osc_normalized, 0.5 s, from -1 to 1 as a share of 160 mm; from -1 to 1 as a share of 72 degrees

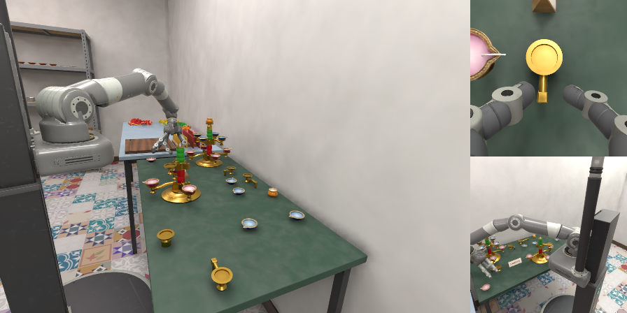R 591 336 85, -16 -47 -86, -95 32 0, 28, tips 0 -26 176, 30 124 157, 0 25 179, -30 122 159. Base. Camera -24 -896 455, 64 71 -28, 75 -66 5

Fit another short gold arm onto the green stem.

[0.026, -0.003, -0.059, 0.000, 0.001, -0.004, 0.63, 0.000, 0.000, 0.000, 0.000, 0.000, 0.000, 0.000, 0.000, 0.000, 0.000, 0.000, 0.000, 0.000, 0.000, 0.000]
